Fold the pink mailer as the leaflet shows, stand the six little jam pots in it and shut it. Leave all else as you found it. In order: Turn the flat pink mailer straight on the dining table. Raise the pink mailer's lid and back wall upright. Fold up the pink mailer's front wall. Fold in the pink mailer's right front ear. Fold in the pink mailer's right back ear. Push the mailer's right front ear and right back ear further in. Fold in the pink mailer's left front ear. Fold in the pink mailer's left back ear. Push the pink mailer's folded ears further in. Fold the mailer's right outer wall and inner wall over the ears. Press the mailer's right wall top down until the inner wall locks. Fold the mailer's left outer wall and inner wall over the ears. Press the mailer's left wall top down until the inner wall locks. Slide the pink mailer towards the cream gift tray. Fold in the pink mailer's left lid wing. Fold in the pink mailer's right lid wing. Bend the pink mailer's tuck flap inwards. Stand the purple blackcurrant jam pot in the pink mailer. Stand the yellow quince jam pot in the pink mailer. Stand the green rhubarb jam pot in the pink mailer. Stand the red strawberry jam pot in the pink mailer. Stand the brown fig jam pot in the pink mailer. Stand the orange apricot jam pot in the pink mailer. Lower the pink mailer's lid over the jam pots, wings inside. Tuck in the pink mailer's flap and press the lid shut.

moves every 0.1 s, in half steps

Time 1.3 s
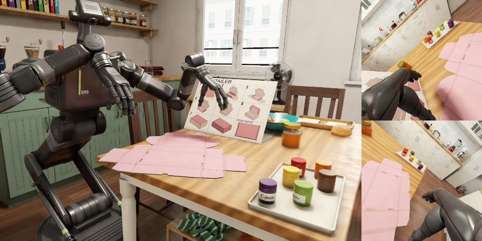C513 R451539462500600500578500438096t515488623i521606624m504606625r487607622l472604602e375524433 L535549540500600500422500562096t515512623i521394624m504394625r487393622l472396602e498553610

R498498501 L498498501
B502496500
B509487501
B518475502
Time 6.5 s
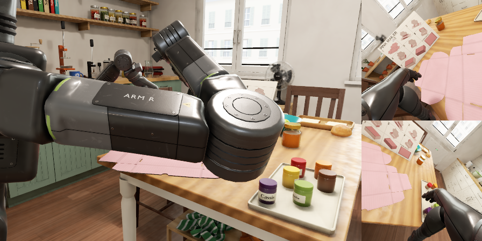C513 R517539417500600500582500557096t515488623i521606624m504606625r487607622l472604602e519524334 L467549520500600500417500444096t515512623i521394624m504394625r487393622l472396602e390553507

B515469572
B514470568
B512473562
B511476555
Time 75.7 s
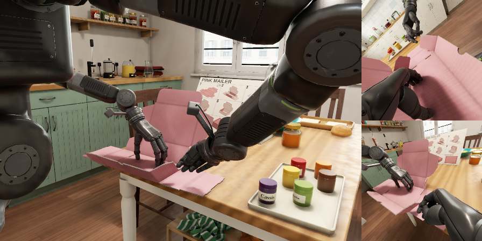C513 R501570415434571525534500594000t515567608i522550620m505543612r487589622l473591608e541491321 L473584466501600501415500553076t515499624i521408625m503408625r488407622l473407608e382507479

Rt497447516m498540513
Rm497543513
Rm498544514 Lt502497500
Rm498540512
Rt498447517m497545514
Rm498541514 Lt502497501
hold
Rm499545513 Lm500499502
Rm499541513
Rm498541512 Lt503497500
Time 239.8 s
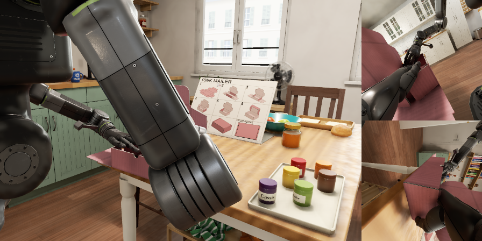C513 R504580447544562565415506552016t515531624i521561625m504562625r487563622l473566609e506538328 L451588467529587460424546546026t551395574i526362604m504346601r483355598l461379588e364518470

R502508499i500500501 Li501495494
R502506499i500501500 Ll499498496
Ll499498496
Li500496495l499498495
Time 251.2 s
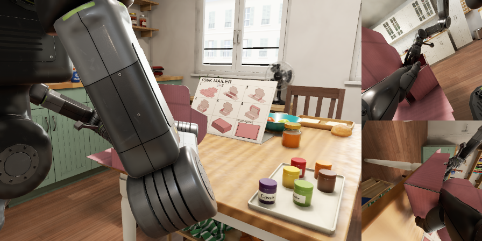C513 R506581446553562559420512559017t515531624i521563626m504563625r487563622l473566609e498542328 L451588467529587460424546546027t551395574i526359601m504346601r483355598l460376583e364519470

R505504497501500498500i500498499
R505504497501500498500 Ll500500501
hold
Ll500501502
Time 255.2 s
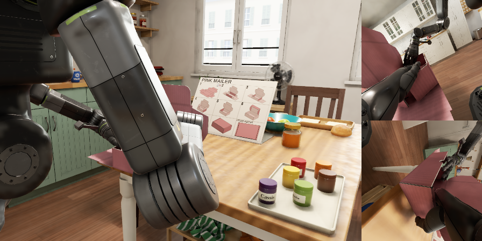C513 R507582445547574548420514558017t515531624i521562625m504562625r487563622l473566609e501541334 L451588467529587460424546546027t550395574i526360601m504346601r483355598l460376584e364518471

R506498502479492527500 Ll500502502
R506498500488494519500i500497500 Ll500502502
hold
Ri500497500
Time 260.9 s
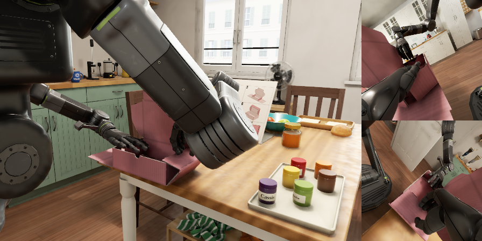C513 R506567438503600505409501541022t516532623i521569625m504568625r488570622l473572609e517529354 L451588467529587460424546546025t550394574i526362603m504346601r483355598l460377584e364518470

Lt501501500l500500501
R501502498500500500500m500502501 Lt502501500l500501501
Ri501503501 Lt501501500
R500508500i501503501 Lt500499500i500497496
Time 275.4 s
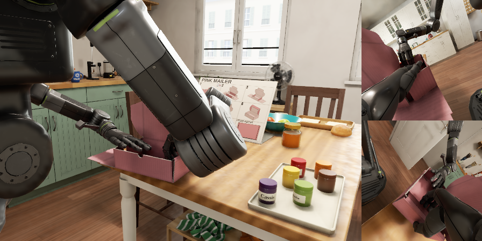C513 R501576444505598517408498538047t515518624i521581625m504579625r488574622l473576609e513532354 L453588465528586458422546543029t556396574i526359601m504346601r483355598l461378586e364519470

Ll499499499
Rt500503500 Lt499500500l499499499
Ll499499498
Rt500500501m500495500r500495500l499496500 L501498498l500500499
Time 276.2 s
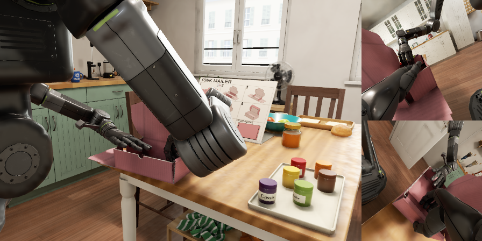C513 R502577444506598517408499539044t515519624i521580625m504576625r488571622l472574609e513532354 L453587465528586458422546543028t554395574i526359601m504346601r483355598l460379587e363518470

R511508497499502496500 Lt501500500
R509508496497502495500m500497500
R511510497497502497500t501504500i500496500m500496500
R509512496497504497500i500497500m500497500r500499500 Lt501501500
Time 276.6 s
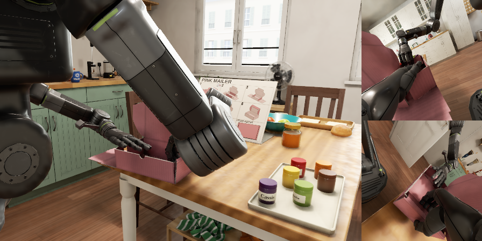C513 R503578444508598516408501540041t515522624i521579625m504577625r488573622l472575609e513532354 L453587465528586458422546543028t555396574i526359601m504346601r483355598l460379587e364518470

R507510496499502498500t501505499
Rt500504499
hold
Ri500497500m500496500
Lt500499500
hold
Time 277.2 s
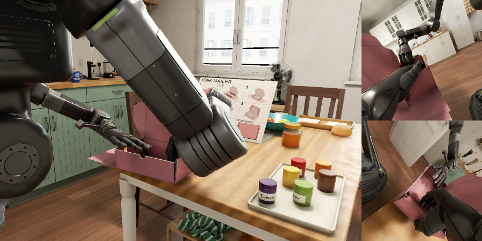C513 R504578444508598516409501541041t515523624i521579625m504577625r488572622l472575609e513532354 L453587465528586458423546543029t556397574i526359600m504346601r483355598l460379587e364518470

Rt501503500
L502500501
hold
Ll500499498
hold
Ll500498497
R505508497i500498500m500497500
R501502498499498502500t500501500i500499500m500499500 Ll499497495
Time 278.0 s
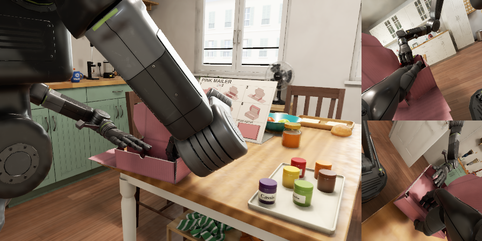C513 R504578444508598516409501541041t515523624i521580625m504577625r488572622l472575609e513532354 L453587465528586458423546543028t556396574i526359600m504346601r483355598l461379588e364519470

R498494501503494505500t500499500i500501500m500501500r500501500 Ll499497495
R495486503505492510500t500499500i500501500m500502500r500502500l500502500 Li500501500l499497495
R493480504508492515500t500498500i500502500m500503500r500503500l500503500 Ll500498495
R498474501514492523500m500501500 L503498497500496500500i501497495
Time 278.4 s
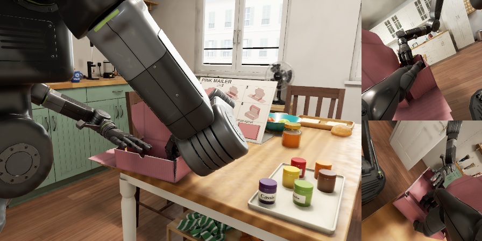C513 R503576444501598519407494537046t515520624i521581625m504579625r488574622l472577609e513532354 L453587465528586458422546543027t556396574i526362603m504346601r483355598l460377585e364519470

R502474499517494528500m500499500 L507498498502492499500
R503484497513496520500 L509498496502490499500t499500501l500501501
R501492498t500502500 L509498496502492499500l500501502e492498500
L507500496502492499500i500497496l500501502e493498502
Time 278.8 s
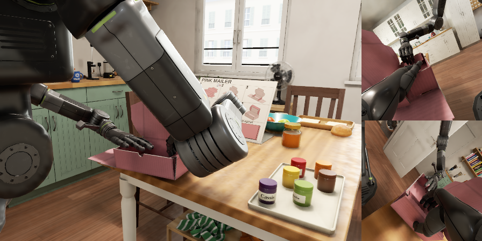C513 R503573445488595527408479533048t515518624i521582625m504579625r488576622l472578609e513532353 L455587465531587461420546540029t556396575i527359601m504346601r483355598l460377584e362519470

Rt500503499 L507500498503492497500t501500500l500501503
L505500497502494499500l500501502
Rt500504499 Ll500499500
Ll500499499
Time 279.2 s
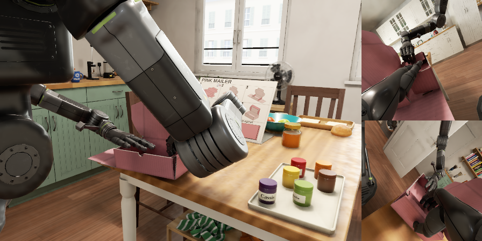C513 R503573445488596527408479533047t515518624i521582625m504579625r488576622l472578609e513533353 L456587465533587463419546537029t557396574i526359601m504346601r483355598l460378586e361519470

Ri500499500 Lt499500500
Rt499504500 Lt498500500
R498502499497500495500
R495510503491502487500t499504500 Lt498500500
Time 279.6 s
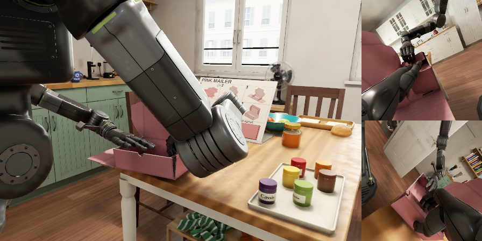C513 R503573445489596526408480533046t515519624i521582625m504579625r488576622l472578609e513532353 L456587465533587463419546537028t555396574i526359601m504346601r483355598l460377585e361518470

R493514504488502478500t500504499
R492518506486502475500
R493512504489502480500 Lt501500501
R495506503t500503500
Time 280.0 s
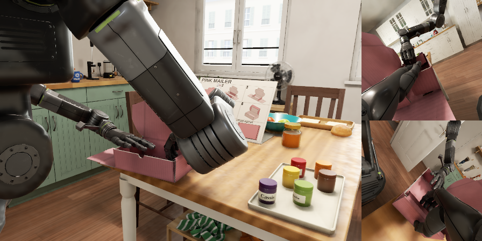C513 R502577446502598518406496535045t515521624i521582625m504578625r488576622l472578609e514532356 L456587465533587463419546537028t554396574i526359601m504346601r483355598l460377585e361518470

Lt501500501
hold
hold
Lt501500500
R501500498501502498500t500499500m500495500r500495500l500495500
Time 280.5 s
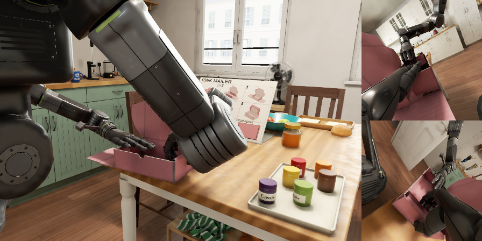C513 R502577446504598518406497535045t515521624i521582625m504578625r488576622l472578609e514532356 L456587465533587463419546537029t557397575i526359601m504346601r483355598l460377585e361518470

R503504497 Lt501500500
R506506495499502498500m501500500r500498500l500499500 Lt499499500
R507508496497502497500t501508499i500497500m500502500r500502500
R507508496497504497500i500496500m500500499 Lt499500500
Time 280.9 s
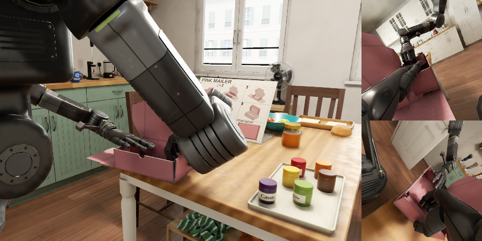C513 R503578445505598517407499537043t515521624i521581625m504577625r488572622l472575609e514532356 L456587465533587463419546537029t558397574i526359601m504346601r483355598l460377585e361518470

R507506496499504496500l500501500 Lt497499500l500500499
R507506496499504496500t500504500i500496500m500497500r500499500l500499500 Lt498499500
R507506496t500504500i500496500
R505506497499502498500m500498500l500498500 Ll500500501
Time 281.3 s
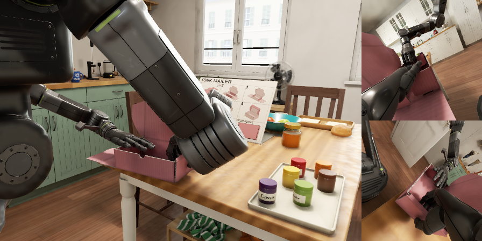C513 R504579445508598516408501539034t516527624i521578625m504575625r488573622l472575609e514532355 L456587465533587463419546537028t556396574i526359601m504346601r483355598l460377584e361518470

Rt500503500i500496500m500497500r500498500l500498500 Ll500499500
R501500498m500497500l500497500 Ll500500501
R501498498t500502500i500496500m500497500r500497500 Ll500501501
Rt500504499i500496500m500497500l500498500 Lt501501500l500503503
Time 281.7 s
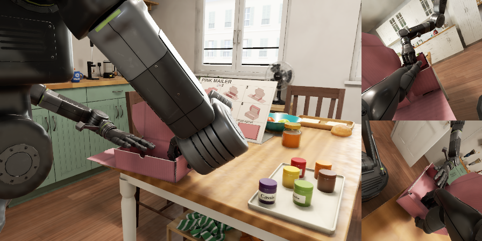C513 R504580445509598515408502539029t516530624i521575625m504572625r488570622l473572609e514532355 L456587465533587463419546537028t556396574i526359601m504346601r483355598l460377585e361518470

Rt500506498i500495499m500496499r500498500l500498500 Ll500502502
Rt500507498i500495499m500496499r500498500l500498500 Lt500501500l500500499
Rt500508498i500495499l500498500 Ll500499498
Li500501500l500498497
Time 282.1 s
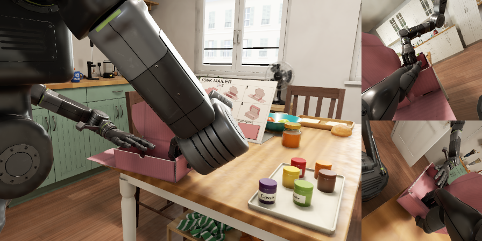C513 R505580445509598515408502539023t516533623i521571625m504569625r488568622l473570609e514532355 L456587465533587463419546537029t555396574i526359600m504346601r483355598l460378586e361518470

Rt501508499m500497500r499499500l500499500 Lt500500501i500497496l500500499
Ri500497500l500499500
Rt501507498i500496499m500497499r500498500l500498500 Ll500499500
Rt500507498i500495500m500496499r500497500l500497500 Ll500499500
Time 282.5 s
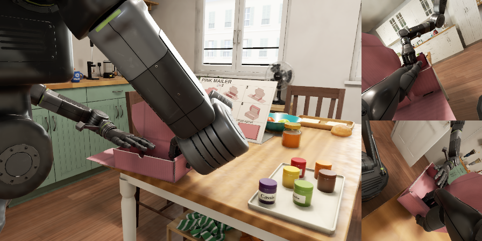C513 R505580445509598515408502539018t516535623i521569625m504567625r487567622l473568609e514532355 L456587465533587463419546537029t556397575i526359601m504346601r483355598l460377585e361518470

hold
Lt499499500i500501500
Rt500507498i500497499m500497500r500498500l500498500
Li501497496
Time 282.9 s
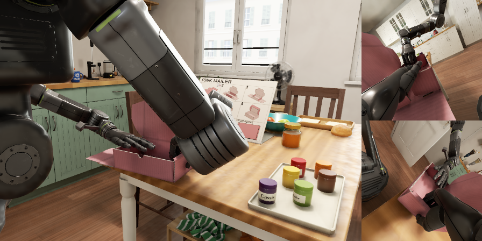C513 R505580445509598515408502539014t516537623i521567625m504565624r487564622l473566609e514532355 L456587465533587463419546537027t556396574i526362603m504346601r483355598l460377585e361518470

Rt501507498i500497499 Lt499500500l499499500
Rt501507498m500498499r500499500l500499500 Lt501500500
Rm500498499 Lt500500501i500496495
Rm500497499 Ll500499499
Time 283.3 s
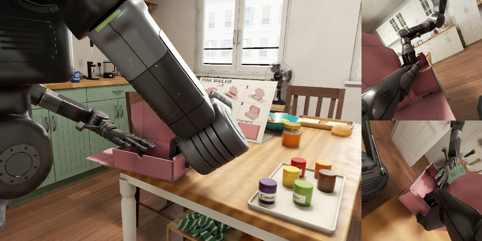C513 R505580445509598515408502539011t516539622i521566624m504564624r487562622l473564609e514532355 L456587465533587463419546537028t556396574i527360601m504346601r483355598l459377585e361518470

Ri499497499 Lt499500500
Rr500499500l500499500 Lt501500500
Ri500498500 Lt499500500l501501501
hold
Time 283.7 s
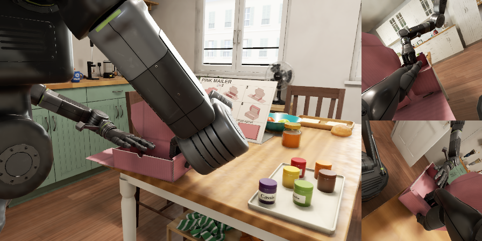C513 R505580445509598515408502539009t516539622i521564624m504563624r487561622l473563609e514532355 L456587465533587463419546537029t556396574i526359601m504346601r483355598l460376584e361518470

Rt500504499i500499500
Rt500502500i500500501m500499500 L499500498498498501500
R498498499t500501500i500501500 L497502495495498503500t499499500l500501500
R498500499t500501500r500499500l500499500 L495502494493498504500
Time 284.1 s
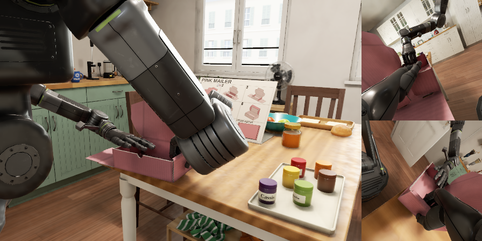C513 R504580445509598515408502539011t516538623i521565625m504563625r487561622l473563609e514532355 L456587464532587462419546536028t554396574i526359601m504346601r483355598l460377585e361519470

L495504494493498504500t501500500l500501500
Rt500501500i500499500m500499500 L495504494493498504500l500501501
L495504494493498504500t502501500l499500500
L499504498498498501500t499500500l500500501
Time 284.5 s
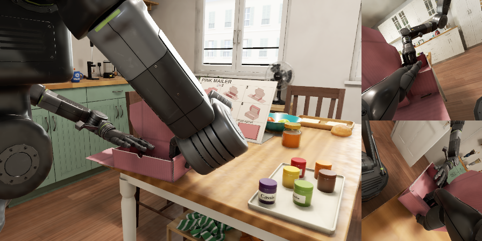C513 R504580445509598516408502539012t516537624i521565625m504563625r487561622l473562609e514532355 L455587463531586459417546533028t556396574i526359601m504346601r483355598l460378585e361519470

Rt500501500 L499506502501498498500t501500500
L501506504505500497500t501500500
L501506504505500497500
Rr500499500l500499500 L503506505505500497500l499499500
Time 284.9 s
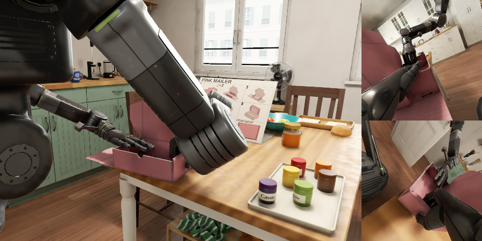C513 R504580445509598515408502539012t516537624i521565625m504563625r487561622l473562609e514532355 L455588464533587463418546535028t556396574i526359601m504346601r483355598l460378586e360519469

Rt500502499 L503506503505500497500t502501501
L503506503507500498500t501501501
Rr500499499 L501506504507500498500t499500501
L501508504505500497500i500501500l500501501
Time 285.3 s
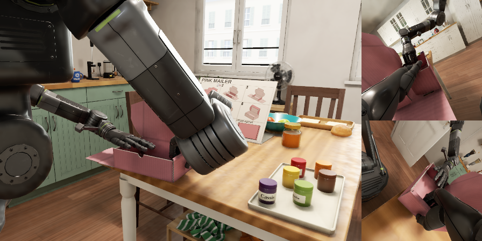C513 R504580445509598515408502539012t516537623i521565625m504563625r487560622l473561609e514532355 L456588466535588467419546537028t556396574i526359601m504346601r483355598l460377586e360519469

L501508502505500497500i500497496l501501501
hold
L499506498500500500500t502502501l500499499
L497506495496500501500t502502501i501497496l500499498
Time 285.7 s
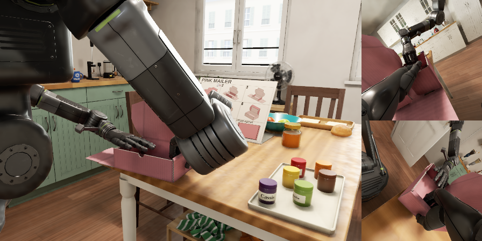C513 R504580445509598515408502539012t516537623i521565625m504563625r487560621l473561609e514532355 L457588466536588468420547537028t554396574i526359600m504346601r483355598l460377586e360519469

L496504493493500502500l500499498
Rr501500500 L495506490493500504500t501501501
L494506492493500504500t503502501
Lt503502501
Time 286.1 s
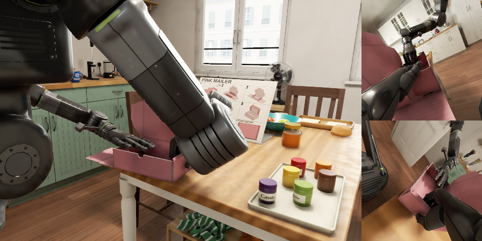C513 R504580445509598515408502539012t516537623i521565625m504563625r488561621l473561609e514532355 L456588465534587464419547535029t555397575i527359601m504346601r483355598l460377584e360519469

L497506495498500501500i500497496l500500501
Rr499500500 Lt504502500l500501501
Lt505501500
Lt505502500
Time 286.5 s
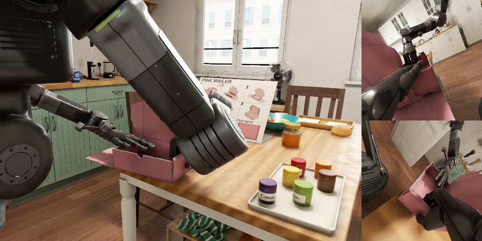C513 R504580445509598515408502539012t516537623i521565625m504563625r487561622l473561609e514532355 L456588465534587464419546535030t559398574i526359601m504346601r483355598l460378585e360519469

Lt503501501
Lt500500501
R498500499t500501500 L497506497498500501500t499500501l499499500
R496498501t501500500m500499500 L494502498494500505500t494498501
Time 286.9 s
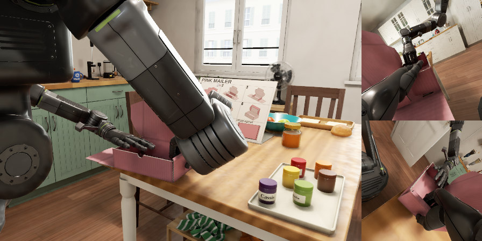C513 R504580445509598515408502539012t516537624i521565625m504563625r487561622l473561609e514532355 L456588465534587463419546535030t559397574i526359601m504346601r483355598l460376584e360519469

R495498503t500499500i500501500m500501500r500501500l500501500 L492496500492500506500l500501501
R494500505 L492492500490500505500t495498500l500501500
R495500503i500501500m500501500l500501500 L491490502491500504500
Rr500501500 L494492505491500504500t499500500l500499500
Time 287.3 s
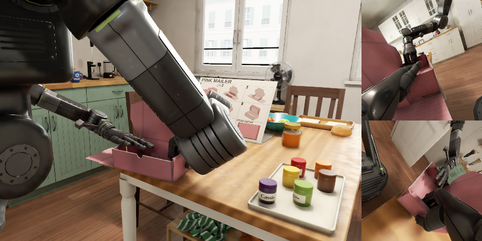C513 R503580445509598515408502539017t516534624i521567625m504564625r487562622l473562609e513532356 L454586465531586459417545533028t554395575i526359601m504346601r483355598l460377585e360518470

L494496505t501500500l500501501
Lt502501500l500501501
Rt500503499 L496502499
L495506496
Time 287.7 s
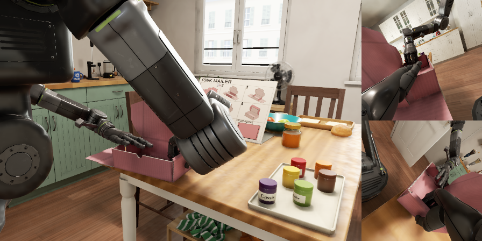C513 R503580445509598515408502539017t516534624i521567625m504564625r487562622l473562609e513532356 L453586466530585458417545532029t555396575i526359601m504346601r483355598l460378586e360518470

Rt500504499 L495508494i500501500l500500501
L496508493i500497496
L497508495500500500500l501500500e502498501
Rt500504499 L499508498502500499500l501502502
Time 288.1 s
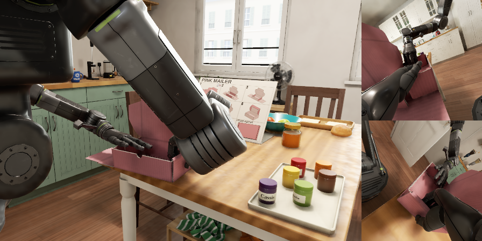C513 R503580445509598515408502539017t516534624i521567625m504565625r487562622l473562609e513532356 L453587465531586459417546533029t555396575i526359601m504346601r483355598l460378586e359518470

Rt500505499 L501508502505500497500t499499500
L501508502507500496500l500499499
Rt499505498 L503508503509500496500t500499500
Rm500500499 L503508503510500495500i500501500
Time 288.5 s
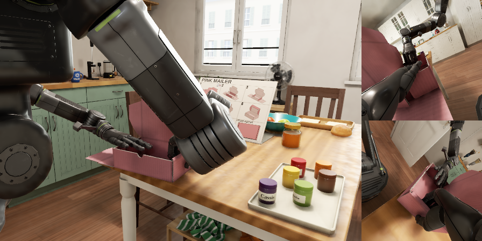C513 R503580445509598515408502539016t516535624i521567625m504565625r487562622l473562609e513532356 L454588466533587464418546535028t556396574i526359600m504346601r483355598l461377586e359518470

L503508505510500495500t499500500i501497496l499499498
Rt500505498 L503506505508500494500t495498500l499499498
Rm500499500 L501506502507500496500t499500501
Rt500506498 L502506501505500497500
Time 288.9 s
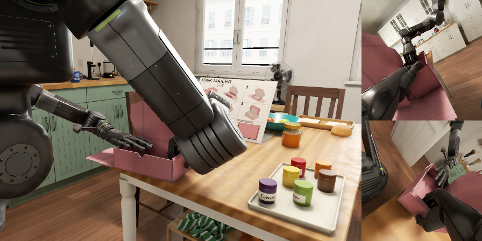C513 R503580445509598515408502539016t516535623i521567625m504565625r487562622l473562609e513532356 L454588468537588469420547537027t553395574i527359600m504346601r483355598l460376584e359519469

L499506496t502501501
Ri500499499 L496506493497502503500t503502501i500501500
Rt500506499 L495504488493500504500t503502501
Ri500499500 L495504488490500505500i500497496l500500501
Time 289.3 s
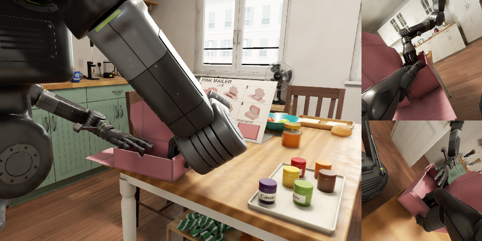C513 R503580445509598515408502539016t516535623i521567624m504565625r487562622l473562609e513532356 L454588467535587466419546536027t556396574i526362604m504346601r483355598l460376584e359519469

Rt500501500i500501501l499502500 L495504490491500504500
Rt500504499i500498500 Ll501501502
Rt500506498m500498500 L497506495t502501500l501502502
Rt500504499i500499500m500499500 Lt501501500l501503503
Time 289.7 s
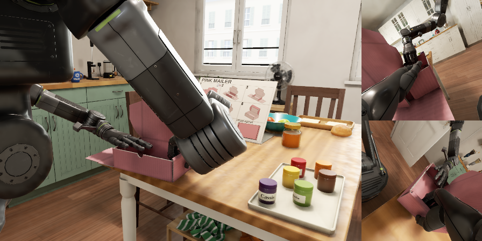C513 R503580445509598515408502539016t515535624i521567625m504564625r487562622l472564609e513532356 L454588466534587464419547535028t555396574i526360601m504346601r483355598l461378586e359519469

Rt500503499r500499500l500499500 Ll500502501
Rt500502499 Ll499499499
Rt500501500i500501500 Lt502501501
Ll499499498
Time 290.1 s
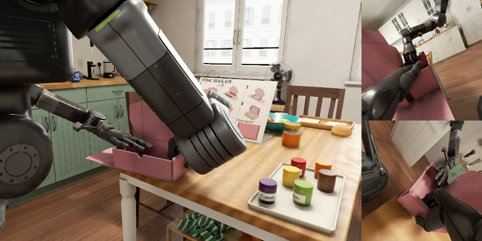C513 R503580445509598515408502539017t515534624i521567625m504564625r487562622l472563609e513532356 L454588466534587463419547535029t556396574i526360601m504346601r483355598l460377585e359519469

Rt500501500 Lt500500501l500499498
Rt500501500m500501500 Lt501500501l500499499
Rt499500500
hold
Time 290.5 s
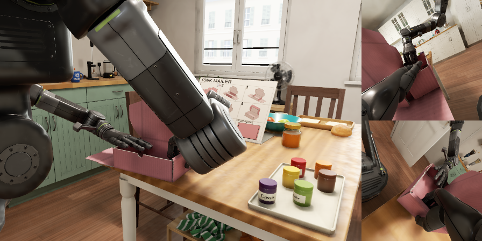C513 R503580445509598515408502539019t515533624i521568625m504566625r487562622l472563609e513532356 L453588466534587464419547535028t556396574i526360601m504346601r483355598l460376584e359519469

Rt500501499m500499500 Lt502501500
Rt500502499i500499500 Lt501501500
Rt500503499 L499506496499500502500
Rt501507499i500497500m500498500 L497506495498500501500
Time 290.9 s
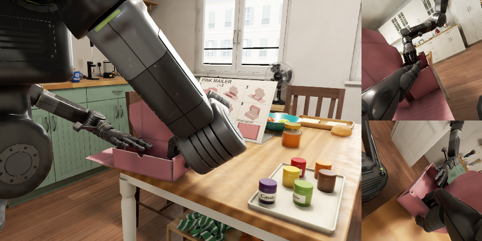C513 R503580445509598515408502539018t515533624i521568625m504565625r487562622l472563609e513532356 L454588466534587464418546535029t556396574i526360601m504346601r483355598l460376584e359519469

Rt501508498i500497499 L496506493498500501500t501500501
Rt501506498 L496506493498500501500
Rt500504499i500499500 L496508493497500503500
Rt500502500 L495508494
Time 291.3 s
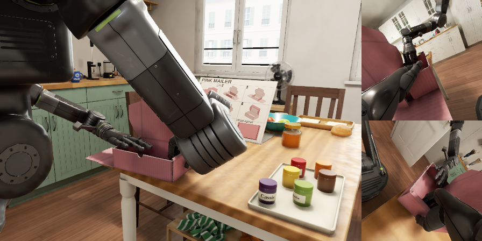C513 R503580445509598515408502539015t515535624i521566625m504564625r487562622l472563609e513532356 L453588466533587462418546534028t556396574i526360601m504346601r483355598l460376584e359519469

Rt500501500i500500501 L495506494498500501500l500501500
Ri500501500
Rt500501500 Ll500502501
Rt500501500 Ll500501500
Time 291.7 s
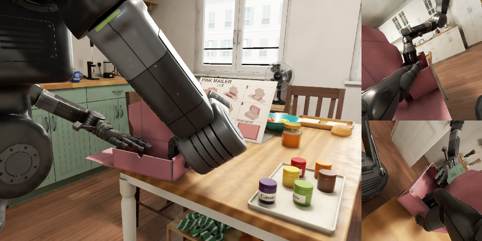C513 R503580445509598515408502539017t515534624i521567625m504564625r487562622l472563609e513532356 L453588466533586462418546534028t556396574i526360601m504346601r483355598l460378585e359519469

Rt499500500 Ll500499499
Rm501500500 Ll500498498
Rt500503499i500499500m500499500
R500500500t501508497i500496499m500498499
Rt502513496i500494499m500497499
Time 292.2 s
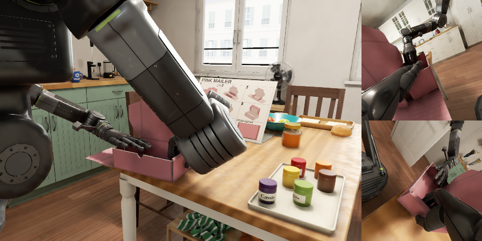C513 R503580445509598515408502539015t515535624i521566625m504564625r487562622l472563609e513532356 L453588466533586462418546534028t556396574i526360601m504346601r483355598l460376583e359519469

R500500500500498500500t501513496i500494499m500497499
R500500500t501512496m500497499l500499500
Rt501511496m500497499r500498500 Ll500500501
Ri499497499l500499500
